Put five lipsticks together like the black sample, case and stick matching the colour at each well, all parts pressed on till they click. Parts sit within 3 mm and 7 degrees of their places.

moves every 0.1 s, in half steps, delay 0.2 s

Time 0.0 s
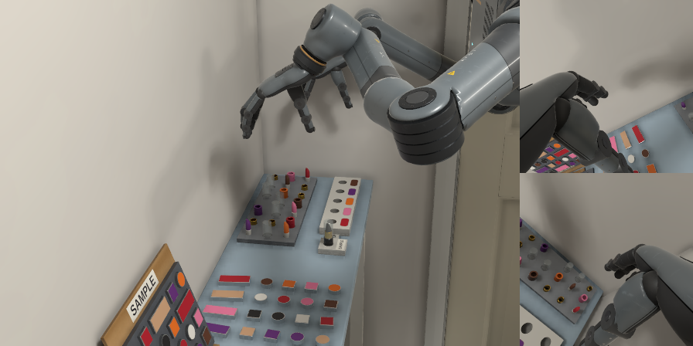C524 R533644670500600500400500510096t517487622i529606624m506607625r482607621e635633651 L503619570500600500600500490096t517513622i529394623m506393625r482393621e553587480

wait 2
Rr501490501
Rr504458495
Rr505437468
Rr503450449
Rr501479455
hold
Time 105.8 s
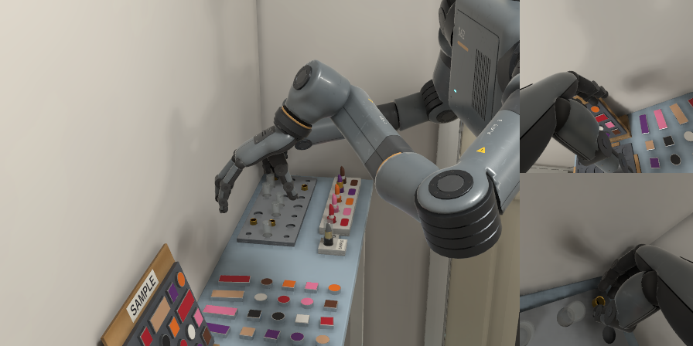C524 R500694681500600500455500589019t517530623i525566624m506564624r487540566e600636644 L492631521500600500600500505096t517513622i529394623m506393625r482393621e555600440

Rt500503500i500496500m500495500
R502500499t500498500i500495500
Rt500503499i500499499m500499499r500500499
R500500500t501509497i500498499m500498498r500500497
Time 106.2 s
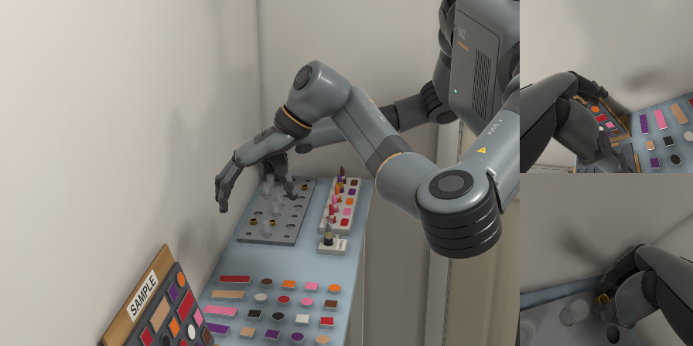C524 R500696681500600500455500589011t517533624i525561625m506560625r487540567e600636643 L492631521500600500600500505096t517513622i529394623m506393625r482393621e555600440

Rt501514496i500497499m500497498
Ri500496498m500496498r500500497
Ri500494498m500495498r500500497
Rm500494498r500500497
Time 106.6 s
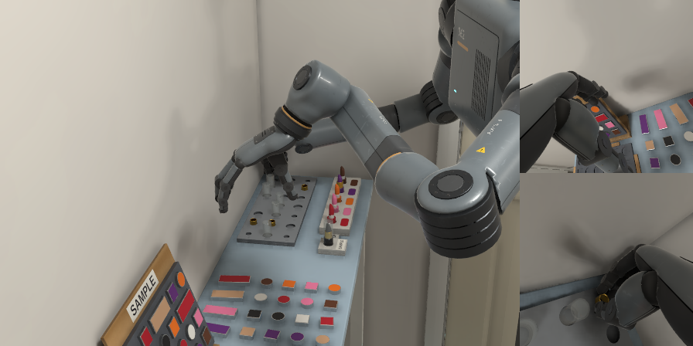C524 R500696681500600500455500589009t517534623i525560625m506559624r487540564e600636643 L492631521500600500600500505096t517513622i529394623m506393625r482393621e555600440

Rr500500497
R500498500r500500497
hold
Rr500501498
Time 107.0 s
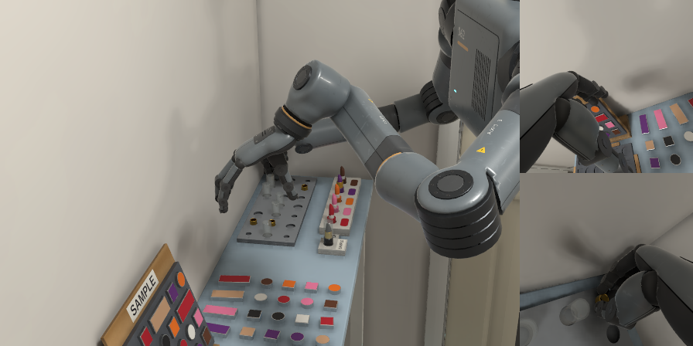C524 R500696681500600500455500589008t517535623i525560624m506559624r487540561e600636643 L492631521500600500600500505096t517513622i529394623m506393625r482393621e555600440

hold
hold
R500486500r500501499
R506472499
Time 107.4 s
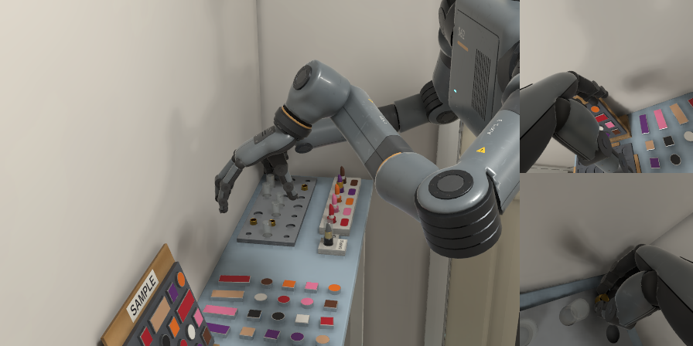C524 R500696681500600500455500589008t517535623i525560624m506558624r487541558e600636643 L492631521500600500600500505096t517513622i529394623m506393625r482393621e555600440

R540464488
R575460477e578486503
R591458469e594482498
R593456468e594480491
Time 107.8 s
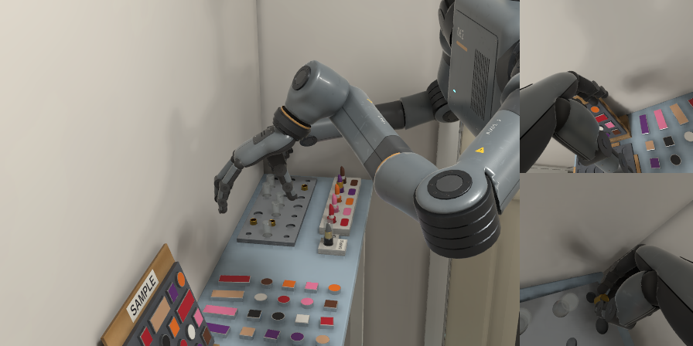C524 R505690680500600500455500589008t517535623i525560624m506558624r487542557e604636644 L492631521500600500600500505096t517513622i529394623m506393625r482393621e555600440

R591460469e592476483
R589464470e589472478
R591474469e589468473
R588482471e584466469
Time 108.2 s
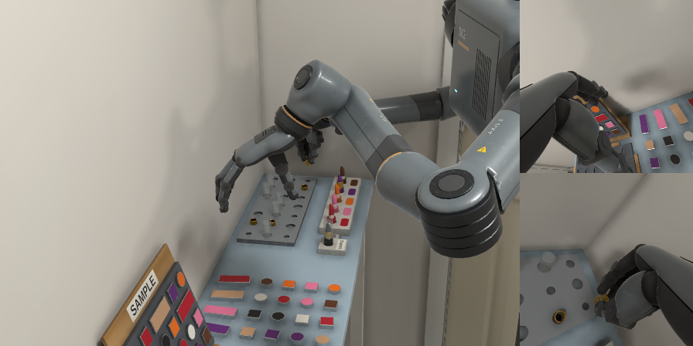C524 R523682674499600500455499589008t517535623i525560624m506558624r487542557e625631643 L492631521500600500600500505096t517513622i529394623m506393625r482393621e555600440

R572496476e565470469
R549506485e543480475
R525510492e521490488
hold
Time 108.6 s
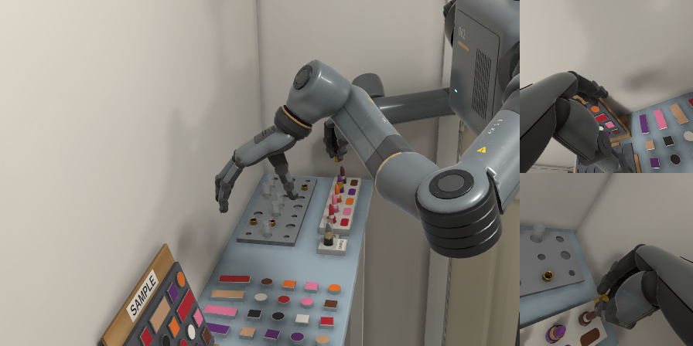C524 R542678668499600500455500589008t517535623i525560624m506558624r487542557e642624637 L492631521500600500600500505096t517513622i529394623m506393625r482393621e555600440

hold
hold
R502508499t501511497i499493498m500494497r500501499
R501518497t501512496
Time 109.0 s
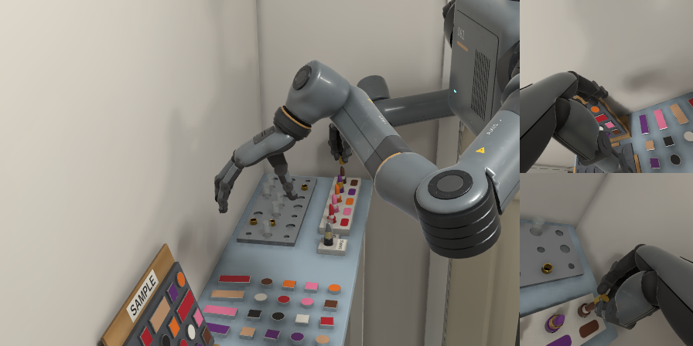C524 R544679668500600500455500589008t517535623i525560624m506558624r487542557e645623635 L492631521500600500600500505096t517513622i529394623m506393625r482393621e555600440

R501526497500502500500
R499530498t502513496
R500530500
R500528500t501510497i500495498m500495498
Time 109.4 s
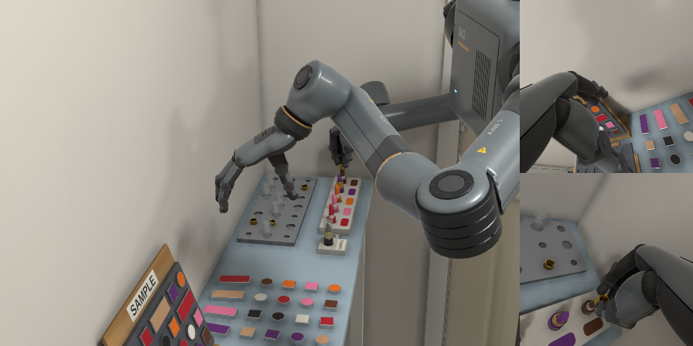C524 R544683668500600500456500590008t517535623i525560624m506558624r486543556e645624634 L492631521500600500600500505096t517513622i529394623m506393625r482393621e555600440

R500520500t500503499i500498499m500498499
R500514500t500499500i500501500m500501500
Rt500499500i500501500
Rt500499500i500502500m500502500
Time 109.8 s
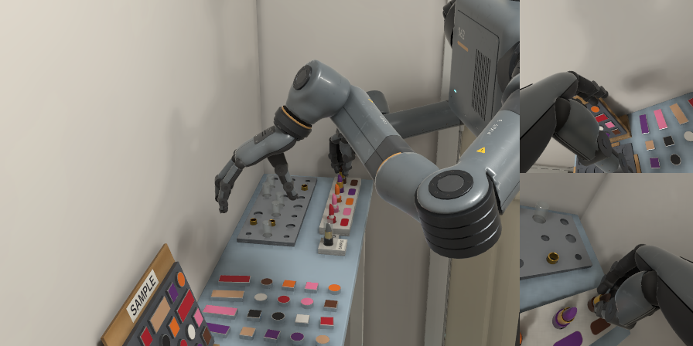C524 R544688668500600500456500590009t517534623i525560624m506559624r486543556e644626633 L492631521500600500600500505096t517513622i529394623m506393625r482393621e555600440

Rt500499500i500502500m500502500
Rt500499500
R503500501
Rt500499500m500502500r500498504
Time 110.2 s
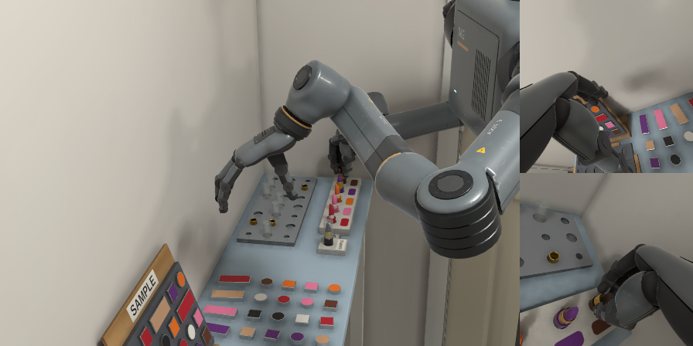C524 R544689668500600500456500590013t517532623i525562624m506561624r486543556e644626633 L492631521500600500600500505096t517513622i529394623m506393625r482393621e555600440

R498492501t500499500i500501500r500497506
R497488502t500501500i500498500m500498500r500498510
R498490501t500503500i500496500m500496500
Rm500496500r500500504
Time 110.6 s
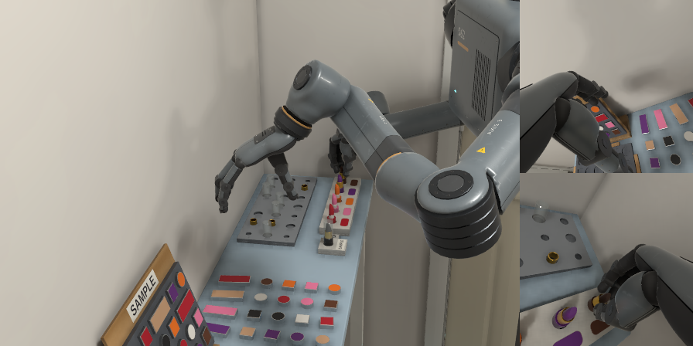C524 R544688668500600500456500590015t517531623i525563624m506563624r487540561e644626633 L492631521500600500600500505096t517513622i529394623m506393625r482393621e555600440

Rt500503500i500496500m500495500
Rt500503500i500496500m500496500
Ri500496500m500495500
Rt500498500m500495500
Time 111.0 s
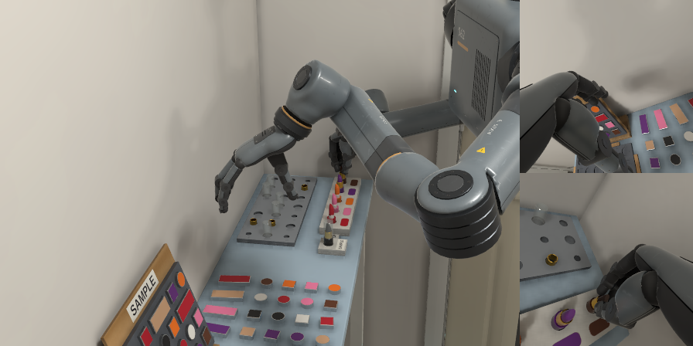C524 R544687668500600500456500590007t517535623i525558625m506557624r487540567e644626633 L492631521500600500600500505096t517513622i529394623m506393625r482393621e555600440

Rt500502499i500499499m500499499
Rt501509497i500497498m500498498r500500498
Rt501513497i500496499m500498498r500500497
Rt501510497i500496499m500496498r500500497
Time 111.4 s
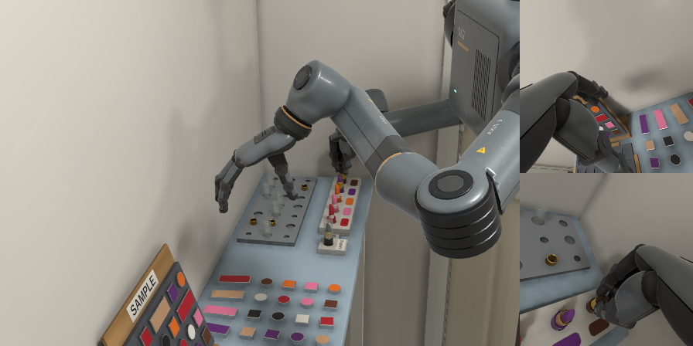C524 R544687668500600500456500590005t517533623i524556624m506554625r487540567e644626633 L492631521500600500600500505096t517513622i529394623m506393625r482393621e555600440

Ri500495499r500500497
Rt501509497i499493497m500494497r500500497
Rr500500497
Rr500500497
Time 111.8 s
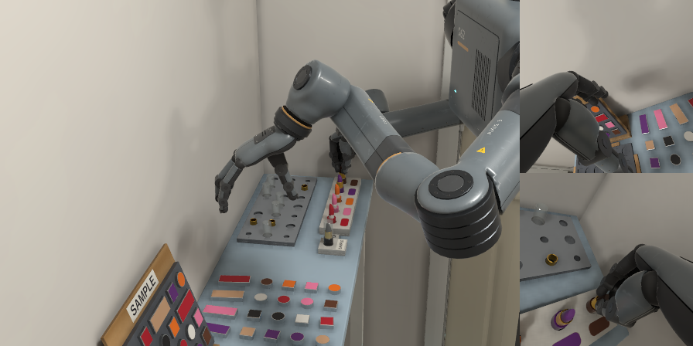C524 R544687668500600500456500590003t517537623i524557625m506556624r487540563e644626633 L492631521500600500600500505096t517513622i529394623m506393625r482393621e555600440

Rt501510497m500494497r500500497
R500504500
R500510500t501511497r500501498
R500516500t501512496m500494497
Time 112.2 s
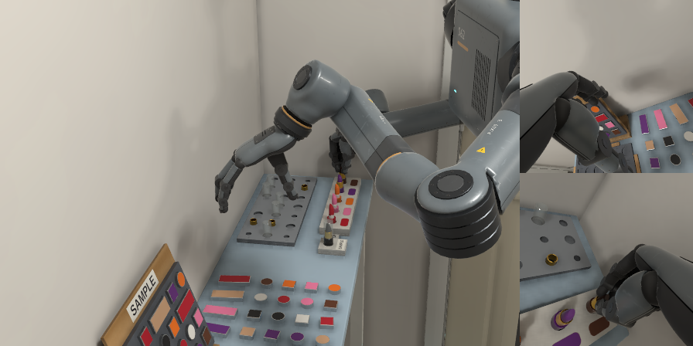C524 R544687668500600500456500590002t517537623i524556624m506555624r487540559e644626633 L492631521500600500600500505096t517513622i529394623m506393625r482393621e555600440

R500524500t501514495i499493498m500493497r500501499e497500502
R500530500r500501499
R501536502r500501499
R501538502r500501499
